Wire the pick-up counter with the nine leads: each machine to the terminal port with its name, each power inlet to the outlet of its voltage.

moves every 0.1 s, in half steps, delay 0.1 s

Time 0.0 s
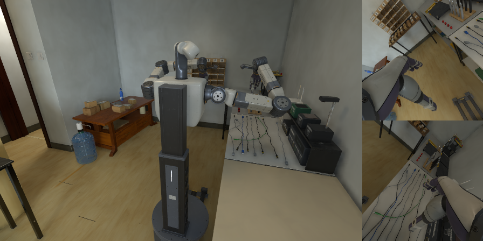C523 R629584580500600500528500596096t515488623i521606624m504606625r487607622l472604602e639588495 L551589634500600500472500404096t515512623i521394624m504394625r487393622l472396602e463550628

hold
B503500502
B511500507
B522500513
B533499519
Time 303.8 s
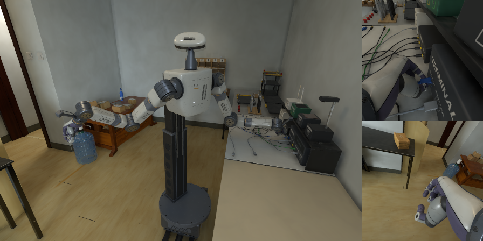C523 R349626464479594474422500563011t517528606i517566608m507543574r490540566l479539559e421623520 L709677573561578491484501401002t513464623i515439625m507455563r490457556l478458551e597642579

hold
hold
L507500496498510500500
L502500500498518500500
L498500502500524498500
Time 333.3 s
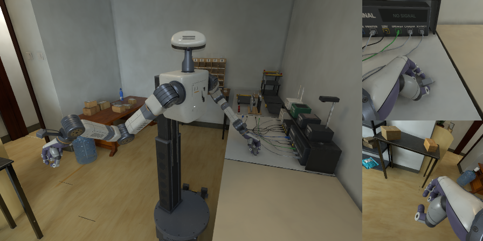C523 R362626410485594470411500546011t517528606i517566608m507543574r490540566l479539559e421623479 L630683527493579439401500511013t515472624i515434626m507455564r490458557l478459551e578609627

Li500505500
Li501506500r500500506
Lt500496500i501505500
Lt500495499i501507498
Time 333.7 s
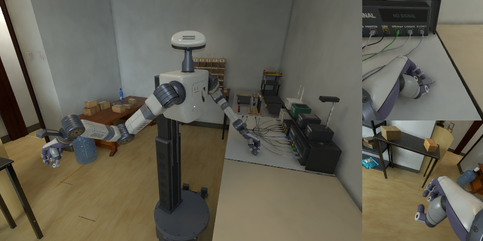C523 R362626410485594470411500546011t517528606i517566608m507543574r490540566l479539559e421623479 L630683527493579439401500511006t515468624i516438626m506457574r490460566l479461560e578609627

Lt501484495i502517494m500500497r500500498l500499498
Lt503474489i505526488r500500497l501500497
Lt503472488i505527487m500500497r500500497l501500497
Lt504471487i506529486m500500497r500500497l501499497
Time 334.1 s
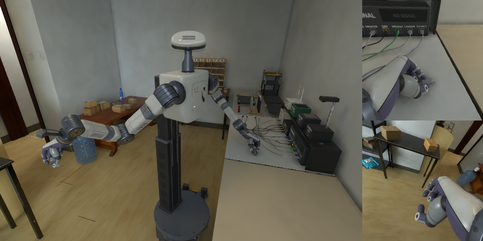C523 R362626410485594470411500546011t517528606i517566608m507543574r490540566l479539559e421623479 L630683527493579439401500511003t515466624i516441625m506456571r490460563l479461557e578609627

Lt504472488m500500497r500500497l501500497
Lm500500497r500500497l500500498
Lm500500497r500500497l500500498
hold
Lm500500497r500499497l500499498
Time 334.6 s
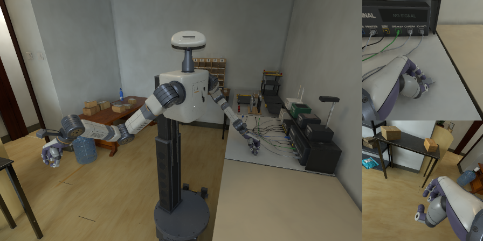C523 R362626410485594470411500546011t517528606i517566608m507543574r490540566l479539559e421623479 L630683527493579439401500511003t515466624i516441625m506456567r490460559l479460553e578609627

L500492500500498500500
L500476500500496500500m500500497
L502456500500488500500m500499498r499499499l500499499
L508442500500478500500
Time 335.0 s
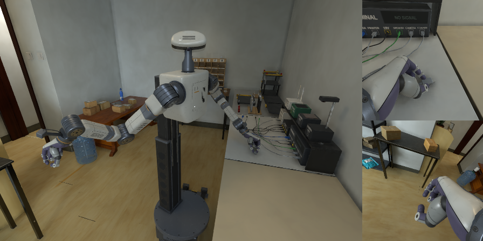C523 R362626410485594470411500546011t517528606i517566608m507543574r490540566l479539559e421623479 L631680527494579439400500509003t515466624i516441625m506456564r490459557l479459552e578608627

L512440500500472500500e493498504
L518444498500466500500m500500499r500498499e491512496
L522450496500464500500e489528486
L524450495500462500500e490538480
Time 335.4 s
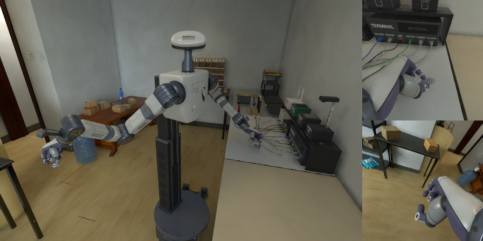C523 R362626410485594470411500546011t517528606i517566608m507543574r490540566l479539559e421623479 L635667527509579439401500484003t515466624i516441625m506455563r490457556l478459551e575610627

L524450497500462500500e492542473
L524450497500462498500e497546466
L524452495500462500500
L524454495500462500500
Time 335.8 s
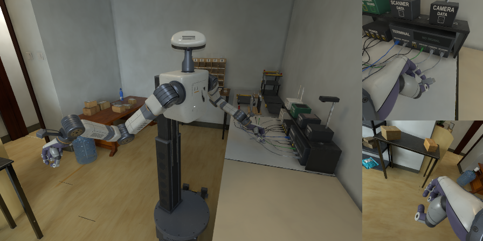C523 R362626410485594470411500546011t517528606i517566608m507543574r490540566l479539559e421623479 L640657527525579444409500458003t515466624i516441625m506455563r490457556l478459551e575619621

L527458494502462500500
L531462494502462500500
L533464493500462500500
L535464493500462500500e531540422
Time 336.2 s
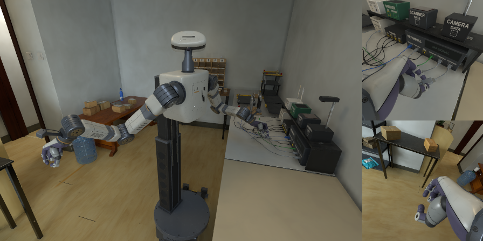C523 R362626410484594470411500546011t517528606i517566608m507543574r490540566l479539559e421623479 L646649526538579452421500438003t515466624i516441625m506455563r490457556l478459551e576627611

L535464491500462500500e536532419
L535466491502462500500e538526417
L535466493502462500500e538522415
L535466493500460500500e540514414
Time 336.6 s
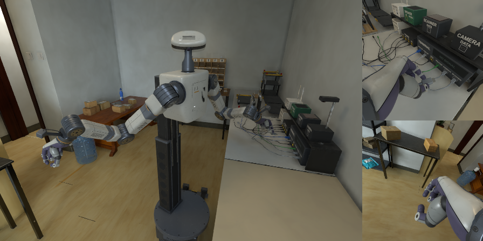C523 R362626410484594470411500546011t517528606i517566608m507543574r490540566l479539559e421623479 L653642525549579464441500420003t515466624i516441625m506455563r490457556l478459551e583634595

L543468489500462500500
L554474485500468500500
L572484481500474500500
L587492478500478500500e551480430
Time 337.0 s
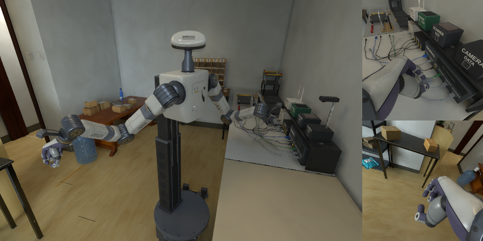C523 R362626410484594471411500546011t517528606i517566608m507543574r490540566l479539559e421623479 L663636523557579477462500407003t515466624i516441625m506455563r490457556l478459551e592636578

L585496478500484500500e546476444
L568498482500490500500
L541498490500494500500
L516500497
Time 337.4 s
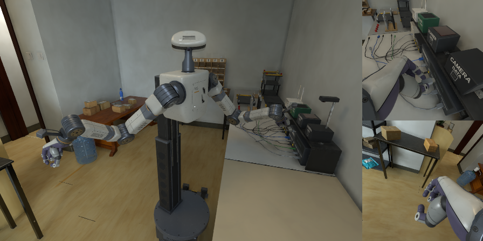C523 R362626410484594471411500546011t517528606i517566608m507543574r490540566l479539559e421623479 L679635519558580483472500404003t515466624i516441625m506455563r490457556l478459551e600632566

hold
hold
L500500500
L502500500
L511502496
